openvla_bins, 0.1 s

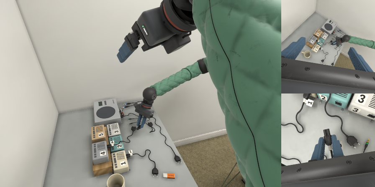R -3 200 1029, -28 94 20, -77 -34 53, 19. L 9 -104 368, -40 16 90, 79 -44 43, 110. Camera 840, -1 -83 -55

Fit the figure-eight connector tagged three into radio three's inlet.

120 125 137 127 139 136 0 128 128 128 128 128 128 255
